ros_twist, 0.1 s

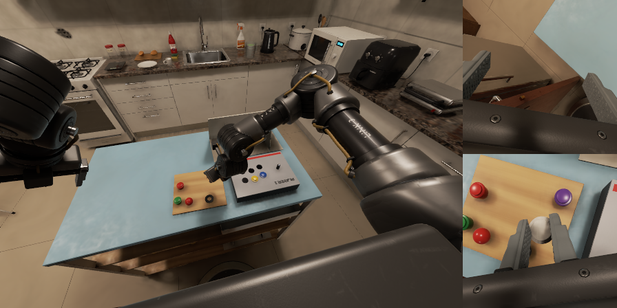R 505 -24 143, 50 27 -83, 48 -88 0, 23. L 382 354 381, 5 62 -78, 41 -73 -55, 110. Base. Camera 127 -17 680, 64 -14 -75, -22 -98 0

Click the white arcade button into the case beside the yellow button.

right_twist: {linear: {x: -0.028, y: -0.239, z: -0.001}, angular: {x: -0.02, y: 0.04, z: -0.33}}
right_gripper: {position: 0.000}
left_twist: {linear: {x: 0.000, y: 0.000, z: 0.000}, angular: {x: 0.00, y: 0.00, z: 0.00}}
left_gripper: {position: 0.110}
cmd_vel: {linear: {x: 0.000, y: 0.000}, angular: {z: 0.00}}
